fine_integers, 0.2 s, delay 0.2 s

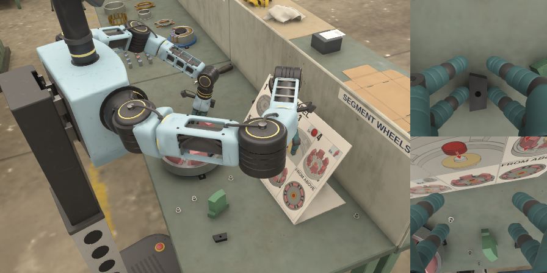R 472 -282 206, 0 -1 -100, -35 -94 0, 66, tips 19 -41 131, 19 41 131, -19 41 131, -19 -41 131. L 447 172 22, -18 19 -96, 73 69 0, 17, tips 19 15 131, 19 -18 131, -19 -18 131, -19 18 131. Base. Camera -107 -832 919, 38 66 -65, 83 -55 -7
47190,-28184,20561,30873,-5514,42,6619,1862,-4141,13099,1857,4098,13145,-1857,4086,13088,-1857,-4089,13114,44723,17234,2159,-11456,-26548,-1582,1688,1864,1504,13113,1857,-1804,13119,-1857,-1795,13122,-1857,1783,13119,0,0,0

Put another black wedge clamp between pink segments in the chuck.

47188,-28182,20562,30873,-5514,43,6572,1862,-4142,13101,1857,4062,13145,-1857,4139,13059,-1857,-4125,13114,44772,17245,2057,-11459,-26547,-1583,568,1864,964,12916,1857,-744,12823,-1857,-790,12860,-1857,767,12856,0,-3,0
